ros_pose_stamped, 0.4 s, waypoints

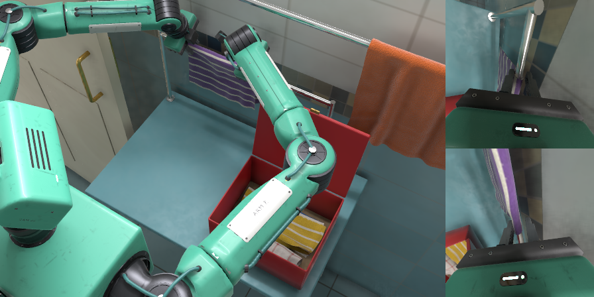R 790 -32 296, 45 0 -90, 89 3 45, 25. L 787 193 291, 45 -1 -89, 89 3 45, 25. Base. Camera -87 -480 1328, 48 31 -82, 53 -85 -1
right_pose: {position: {x: 0.7896, y: -0.0324, z: 0.2965}, orientation: {x: 0.679, y: 0.697, z: 0.160, w: 0.164}}
right_gripper: {position: 0.0254}
left_pose: {position: {x: 0.7875, y: 0.1928, z: 0.2912}, orientation: {x: 0.679, y: 0.697, z: 0.157, w: 0.167}}
left_gripper: {position: 0.0253}
base: {forward: 0.0000, left: 0.0000, turn_left: 0.000}

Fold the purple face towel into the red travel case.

right_pose: {position: {x: 0.7953, y: -0.0335, z: 0.2888}, orientation: {x: 0.679, y: 0.697, z: 0.161, w: 0.165}}
right_gripper: {position: 0.0249}
left_pose: {position: {x: 0.7928, y: 0.1933, z: 0.2834}, orientation: {x: 0.679, y: 0.697, z: 0.159, w: 0.167}}
left_gripper: {position: 0.0248}
